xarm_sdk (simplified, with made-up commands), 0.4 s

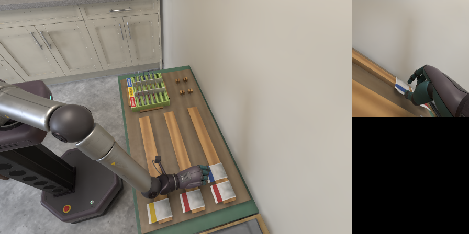R 720 -334 59, 70 0 -72, 72 0 70, 7, tips 15 34 124, 18 69 126, 6 43 68, -10 41 61, -21 40 54. Base. Camera 519 -515 808, 18 54 -82, 96 -26 3
arm.set_servo_cartesian([719.6, -334.2, 58.8, 135.8, -0.2, 89.9])
arm.set_gripper_position(59)
arm.move_thumb(15.4, 34.4, 124.0)
arm.move_index(18.4, 69.0, 125.6)
arm.move_middle(6.2, 43.2, 68.0)
arm.move_ring(-9.6, 40.7, 60.7)
arm.move_little(-20.6, 40.0, 54.2)
base.move(0.0, 0.0, 0.0)

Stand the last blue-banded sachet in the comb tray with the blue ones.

arm.set_servo_cartesian([733.7, -334.7, 39.3, 135.8, -0.2, 89.9])
arm.set_gripper_position(114)
arm.move_thumb(15.5, 27.2, 124.4)
arm.move_index(16.0, 66.0, 125.5)
arm.move_middle(5.7, 43.2, 74.5)
arm.move_ring(-9.8, 39.9, 66.1)
arm.move_little(-20.9, 39.0, 59.7)
base.move(-0.2, -0.1, 0.0)
